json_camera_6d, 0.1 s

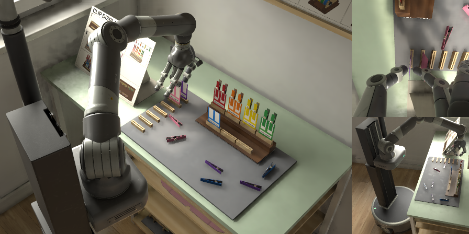R 27 -156 1959, 0 72 69, -71 48 -50, 12, tips 0 -19 176, 30 122 159, 0 17 178, -30 119 162. Base. Camera 1361, 0 -72 -69
{"arm": {"position": [0.027, -0.156, 1.959], "rotation": [0.700, 0.495, -0.515, -0.715, 0.484, -0.505], "gripper": 0.012, "thumb": [0.000, -0.019, 0.176], "index": [0.030, 0.122, 0.159], "middle": [0.000, 0.017, 0.178], "ring": [-0.030, 0.119, 0.162]}, "base": [0.000, 0.000, 0.000]}

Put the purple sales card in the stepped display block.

{"arm": {"position": [0.027, -0.155, 1.960], "rotation": [0.699, 0.496, -0.515, -0.715, 0.486, -0.503], "gripper": 0.013, "thumb": [0.000, -0.019, 0.176], "index": [0.030, 0.125, 0.156], "middle": [0.000, 0.017, 0.178], "ring": [-0.030, 0.124, 0.157]}, "base": [0.000, 0.000, 0.000]}
